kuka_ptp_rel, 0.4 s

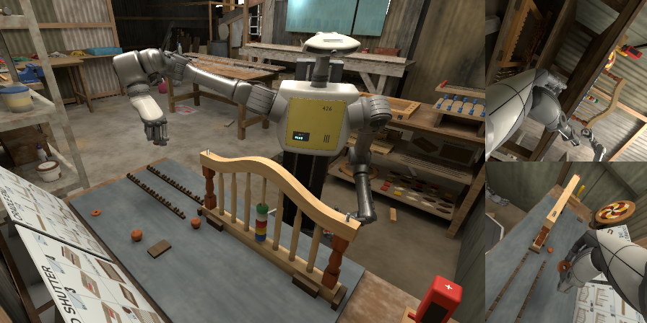R joints 106 109 -90 107 127 -76 -34, 486 -500 1037, -8 -11 -99, 59 80 -14, 12, tips 16 31 122, 18 72 123, 7 47 72, -10 45 64. L joints -40 10 -5 101 143 -62 18, 259 138 635, 32 -56 77, -84 22 50, 104, tips 9 10 133, 25 -112 135, 6 -113 135, -11 -113 131. Torso joints 570. Base. Camera 1168 -89 1395, -85 -17 -49, -20 98 2

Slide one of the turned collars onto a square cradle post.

R: PTP_REL {A1 8.52, A2 -6.95, A3 -2.31, A4 0.86, A5 6.98, A6 -5.36, A7 -5.52}
R: GRIP(0.0)
